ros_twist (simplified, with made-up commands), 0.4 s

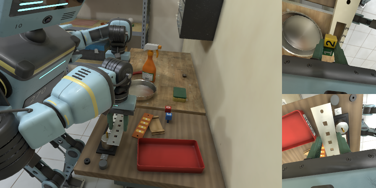R 494 -143 121, 0 0 -100, -100 -9 0, 40. L 379 203 127, 0 -1 -100, -100 -9 0, 27. Base. Camera 655 -587 563, -16 82 -55, 97 22 4

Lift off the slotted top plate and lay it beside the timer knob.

right_twist: {linear: {x: 0.069, y: -0.140, z: -0.070}, angular: {x: 0.01, y: 0.00, z: 0.00}}
right_gripper: {position: 0.035}
left_twist: {linear: {x: 0.000, y: 0.000, z: 0.000}, angular: {x: 0.00, y: 0.00, z: 0.00}}
left_gripper: {position: 0.020}
cmd_vel: {linear: {x: 0.000, y: 0.000}, angular: {z: 0.000}}
